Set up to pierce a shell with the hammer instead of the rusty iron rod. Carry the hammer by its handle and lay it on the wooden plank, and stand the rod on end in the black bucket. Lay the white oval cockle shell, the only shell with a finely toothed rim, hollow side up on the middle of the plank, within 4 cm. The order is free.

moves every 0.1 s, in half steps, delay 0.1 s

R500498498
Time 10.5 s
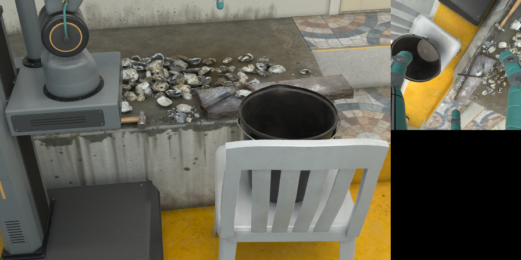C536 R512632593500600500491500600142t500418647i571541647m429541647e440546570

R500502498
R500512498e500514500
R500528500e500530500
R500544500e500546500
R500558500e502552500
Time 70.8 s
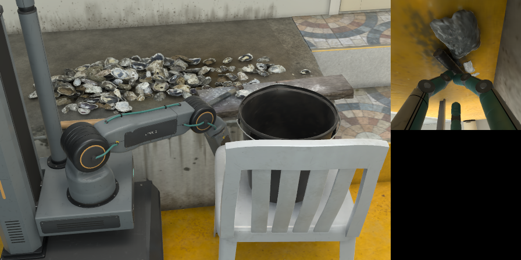C536 R556870631547588498559471575035t500487652i504501646m448530647e496744614

R507510517502484498500
R505514510500490498500
R503514506
hold
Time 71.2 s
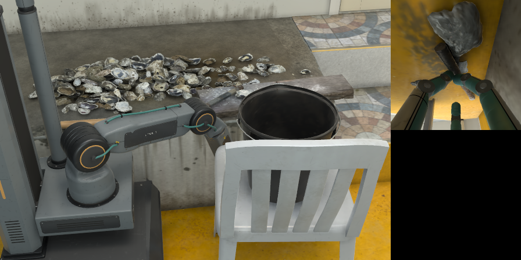C536 R557871634548588503550470581035t500488652i504501646m448530647e496746613

hold
R500510504
hold
hold
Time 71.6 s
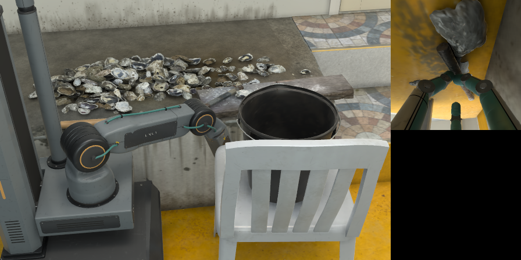C536 R557871634549587503549470582034t500488651i504501646m448530647e496747613

R500508502
R500500502
R500492500
R500484500
R500476498502500500500
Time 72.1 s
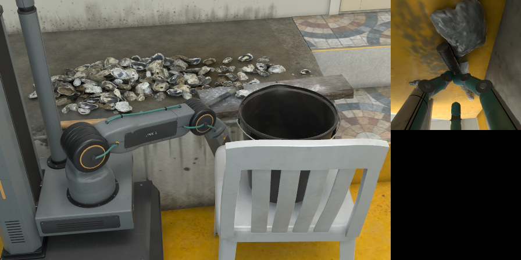C536 R557871635548587503549470582035t500488651i504501646m448530647e496746613

R498470496498494500500
R495472494494488499500
R493478493488484499500
R491482493488482499500
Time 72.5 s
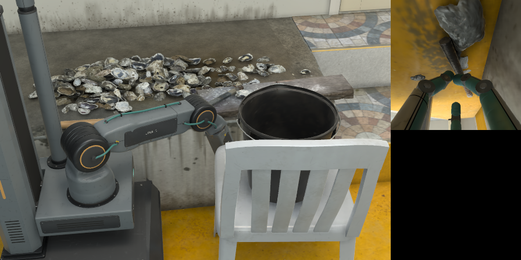C536 R557867634548587504547471584035t500488652i504501646m448530647e497742613

R492490495490486499500
hold
hold
hold
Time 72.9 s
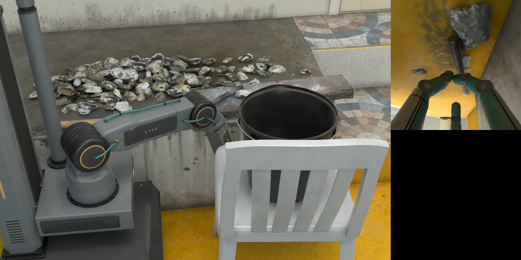C536 R556865633549587503539476589035t500488652i504501646m448530647e497739614

hold
Rt500487496i521513501m528484500
Rt500484496
Rt500484497
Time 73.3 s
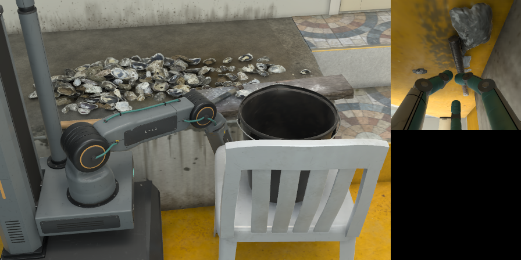C536 R556865633549587502539476589035t500482650i511506647m460524648e497739614

Rt500494498
hold
Rm501499500
hold
hold
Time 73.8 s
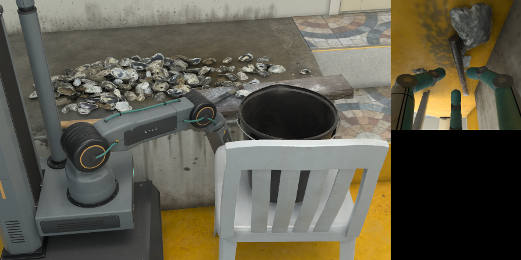C536 R556865633549587502539476589040t500473647i525514647m476514647e497739614

R500504500
R500512500
R500520498
R498524498
R498524498
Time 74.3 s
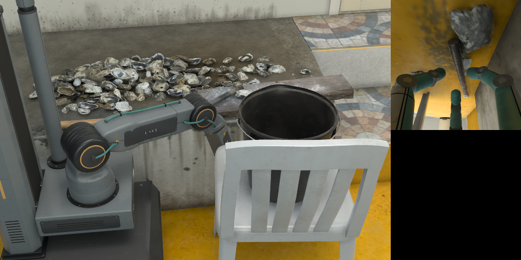C536 R556868633549587502539476589040t500473647i525514647m476514647e497741614

R500522500
R500520496500502498500
R499516492500504496500
R499508488500506496500
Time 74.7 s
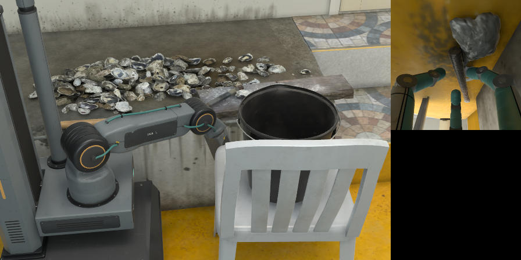C536 R556872632549587502539476589040t500473647i525514647m476514647e496746613

R497504486501508494500
R497500484499508494500
R498498482499508494500
R498498480499508494500
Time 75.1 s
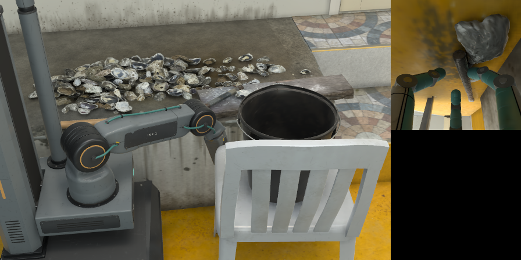C536 R555873630552586500542475587041t500473647i525515647m476514647e496747613

R498500480501510494500i499498499
R498500482501510494500
R496500482501508494500i499497499
R497502486498506496500
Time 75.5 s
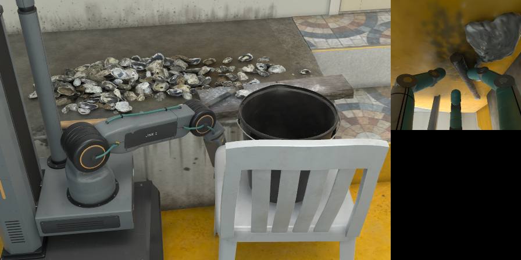C536 R555873627554584497546473584040t500473647i524515647m476514647e496747613

R497504490
R498504496498502498500i499497500
hold
R500500498i500497500
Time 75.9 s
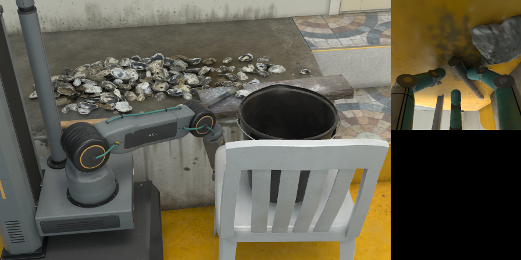C536 R555874625556583495548473584040t500473647i524515646m476514647e496748613

hold
Ri499497500
hold
Rt500506500i499499500m505497500
R500500502502502500500i500500499
Rt500506500m505497500
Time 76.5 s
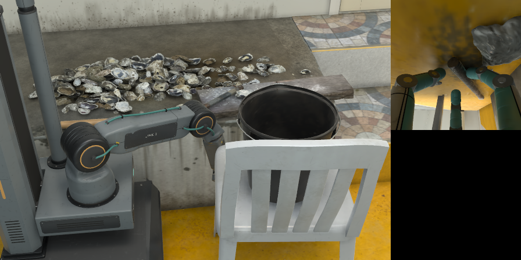C536 R555874625556583495548473584038t500474647i524514647m476514647e496748613

R500502502502504500500t500506500m505497500
Rt500506500m505497500
R500500502502502498500t500506500i501501501m505497500
R500500502502502498500t500506500m505497500
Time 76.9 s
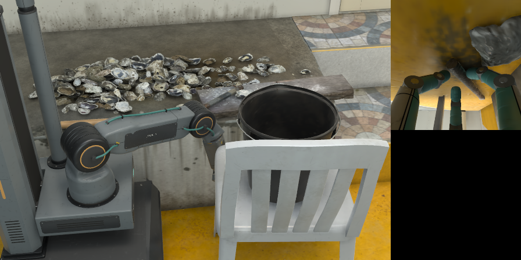C536 R555874625556583495549472583028t500482647i524514646m483510647e496749613

Rt500506500m505497500
Rt500506500m505497500
Rt500506499m505497499
Rt500506499m505497499
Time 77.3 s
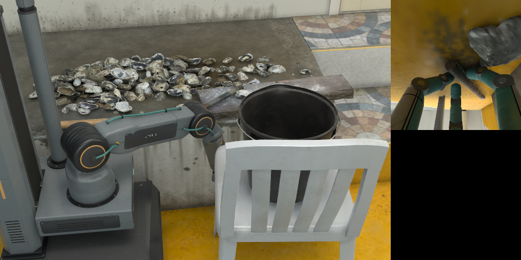C536 R555874626556583495550471582019t500489647i524514646m488507647e496749614

Rt500501500m505497500
Rt500499500m504498500
Rt500501499i500500501
Rt500508496i492495497m508495494
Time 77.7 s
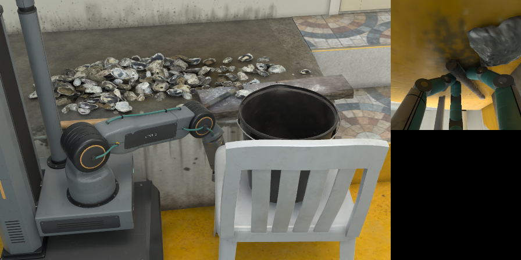C536 R555874626556583495550471582013t500491647i524514646m493504647e496749614

Rt500515493i484491493m515491489
Rt500518489i479488489m520488484
Rt500512494i486492494m513492491
Ri487492494
Rt500511494
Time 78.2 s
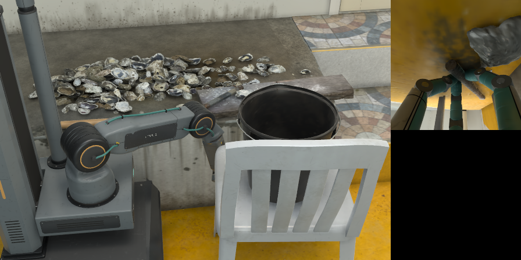C536 R555875626556583495550471582008t500494646i521512645m495504646e496749614

hold
R496498498502502502500
R492498497501502506500
R484498495499504510500
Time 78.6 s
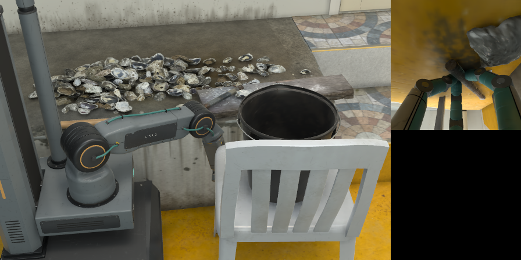C536 R555875625556583495550471581008t500494646i520513645m495504646e496749614

R477500492499506512500t500513493i486491493m515490489
R473500492499508512500t500512493i487491494m514491490
R471500489499508514500t500513492i485490492m516489488
R469500489499508514500t500514491i483489491m518488486
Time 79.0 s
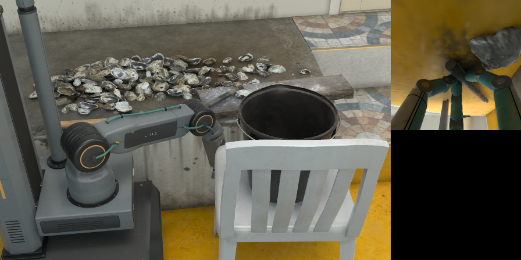C536 R551874624550586492555475580008t500495646i520513645m495505646e496747614

R469500489499508516500t500515491i482488491m519487485
R467500489499510516500i483488491
R467500491499510516500
R465500491499510514500
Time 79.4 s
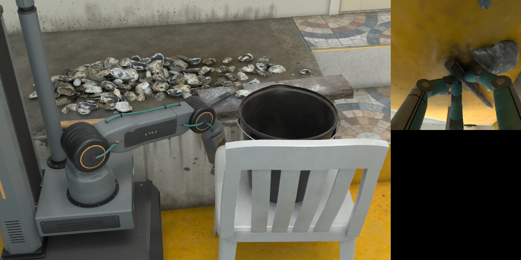C536 R546874623543590489561480577007t500495645i519513645m495505646e496745614

R465500491501510514500
R465502491501510514500
R465502491499510514500
R462502493499510514500
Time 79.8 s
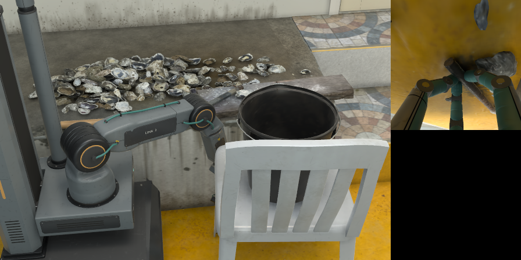C536 R540874621535593487567485573007t500496645i519513645m495505646e496742615

R460502493499510514500
R460502495501510514500
R460502495501512514500
R460502495501512514500
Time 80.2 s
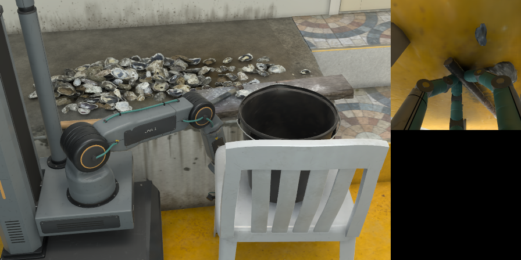C536 R534874621528595485572490569007t500496645i519512645m495505646e496741615

R460502495499510512500
R466502495499508512500
R472504496499508510500
R480504496
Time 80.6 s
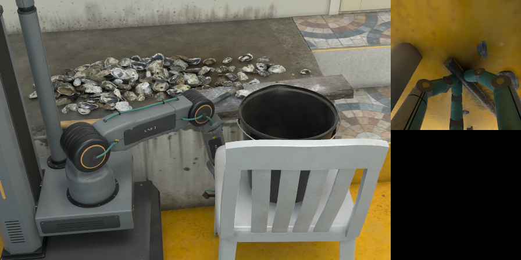C536 R529874620520597484576495565007t500496645i519512645m495505646e495739616

hold
hold
hold
hold
hold
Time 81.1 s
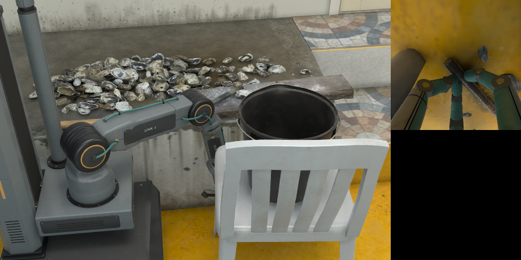C536 R527874620519597484577496563007t500496645i519512645m495505646e495739616

R490504499500500502500
R484504503502500504500
R475504506501498506500
R469504507501498508500
R465504507501498510500
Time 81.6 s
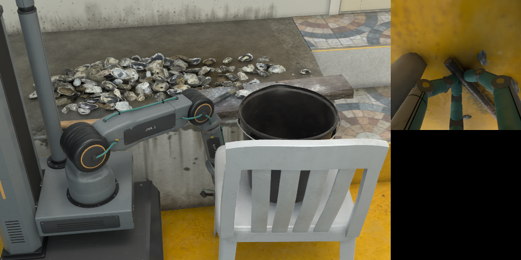C536 R525874621517597485577497563007t500496645i519512645m495505646e495738617

R463504505503500510500
R461504505503500510500
R458504502503500510500
R456504500501498512500
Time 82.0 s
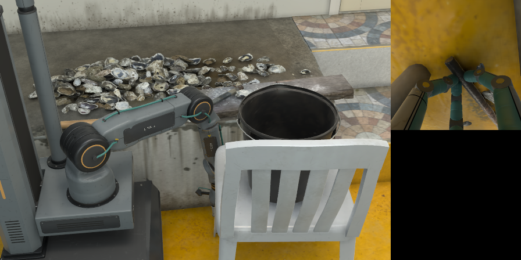C536 R520874622512598486577499564006t500496645i519512645m495504646e494737618

R454504498501498512500
R454506496501498512500
R454506494499500512500
R456504494499500514500t500514492i486489493m518489487
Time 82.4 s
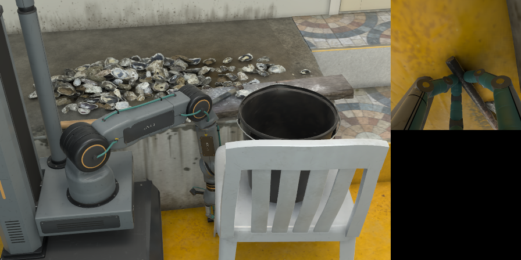C536 R512875622506599487577504564006t500496645i518513644m495504646e493736619

R455504492499500514500
R455504490501500514500t500511493i489491494m515490488
R455504488501500514500t500507496i494494498m510493493
R455504486499500514500t500503498i499497500m505496496
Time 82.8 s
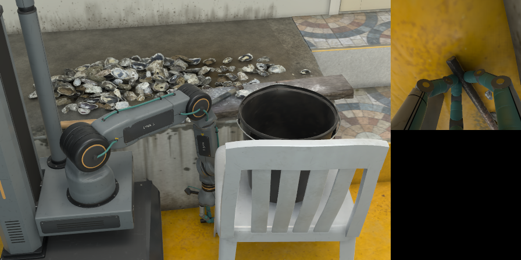C536 R505875621499599487576509564006t500495646i518513644m494504646e493735620

R457504486499500516500
R457504486499500516500
R459506486501500514500
R465504489499500512500m506495497
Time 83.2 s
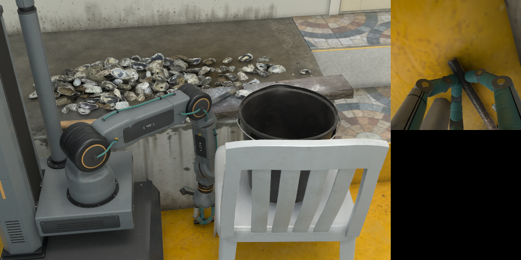C536 R499875619491599487576515564008t500495646i519514645m494505646e493735619

R471504489499500510500
R479504492
hold
hold
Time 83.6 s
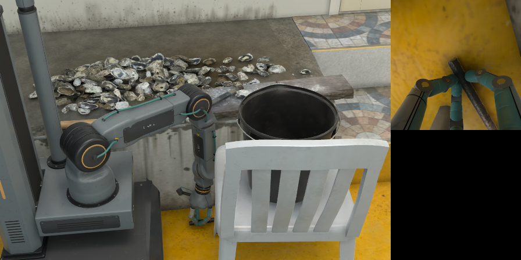C536 R495875618487598487575518564009t500495646i519514645m494505646e493735619

hold
hold
R500498500500500500500
hold
hold
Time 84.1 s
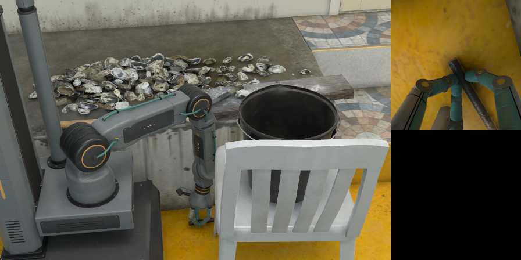C536 R494875618486598487575519564009t500495646i519514645m494505646e493735619

hold
R500498500
hold
hold
hold
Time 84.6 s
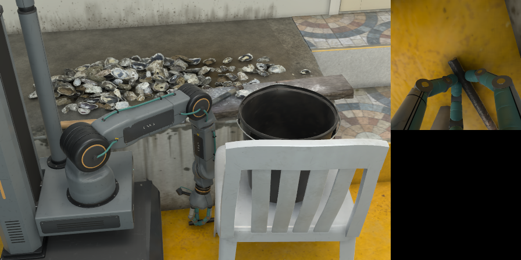C536 R494874618486598487575519564009t500494646i520514645m494505646e493735619

Rm505496497
Rt500501499i498498499m502499498
Rt500499500i500501500m499501500
Rt500497500i502501500m497502500
Rt500495500i504502500m496503500
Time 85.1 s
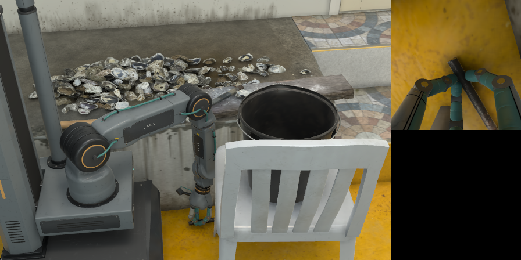C536 R494874618486598487575519564010t500493646i520514645m493505646e493735619

Rt500483500i511505500m486508500
Rt500477501i521510500m480511501
Rt500480501i518508501
Ri507503500m489505500
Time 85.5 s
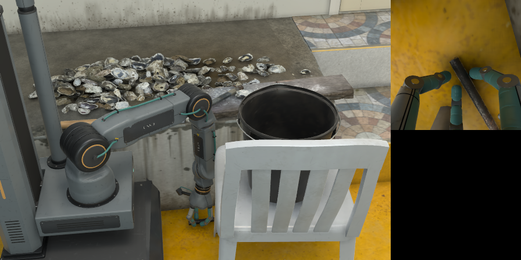C536 R494875618486598487575519564037t500478646i531519646m482512646e493735619

Rt500496500i497497500
Ri492495500m498500500
R498494500i491495500
R496486498i492496500
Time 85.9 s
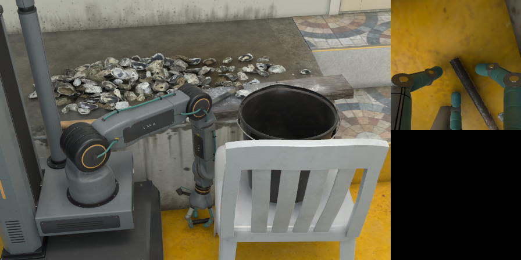C536 R494875618486598487575519564055t500467647i536521646m472516646e493735619

R496474498500496502500i495497500
R498466498502492502500
R504466502504484500500
R506476504508474501500
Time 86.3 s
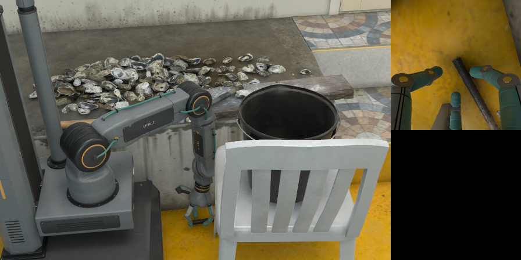C536 R494871618486598487573519565050t500467647i529517646m471516647e493732619

R507486507510464501500
R507494507510458501500
R509496507510456499500
R509498507510458499500
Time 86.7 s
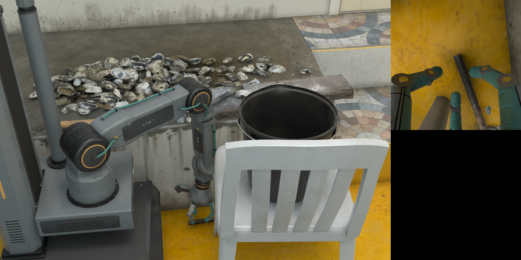C536 R495868619488599489560516578050t500467647i529517646m471516647e493729619

R509498507510458499500
R509498507510458499500
R509496507510456499500
R509496507510456499500
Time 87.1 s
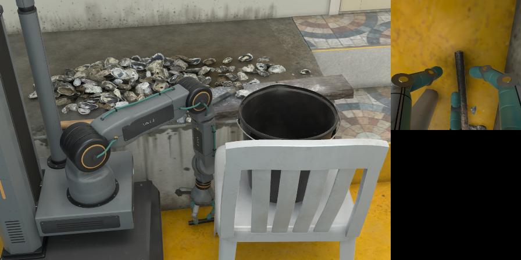C536 R497868620491599492539511592050t500467647i529517646m471516647e493728618

R509496507510456497500
R507496507508458497500
R509496507508458497500
R509496507508458497500
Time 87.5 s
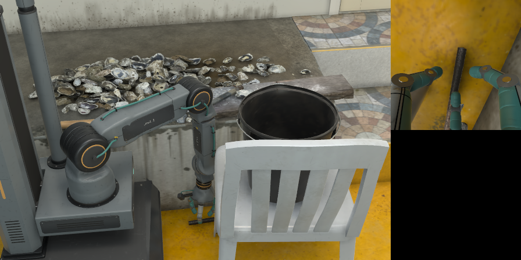C536 R498868622493600496514505599050t500467647i529517646m471516647e494727618

R509496507508458497500
R508496505506462497500
R506496504506470497500
hold
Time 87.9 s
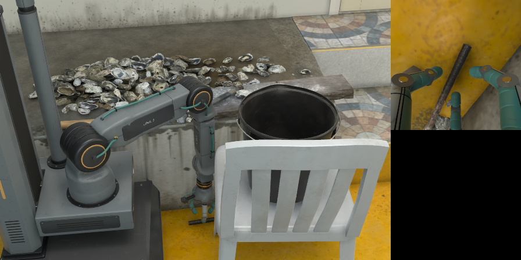C536 R500868623496600499490501599050t500467647i529517646m471516647e494727617

hold
hold
hold
R500500500
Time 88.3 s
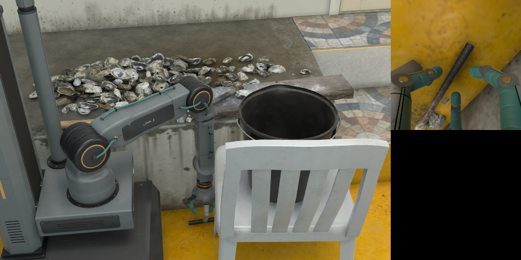C536 R500868623497600500482500598050t500467647i529517646m471516647e494727617

R500506500500500500500
R500514502500498502500
R500520504
R500524504498498502500
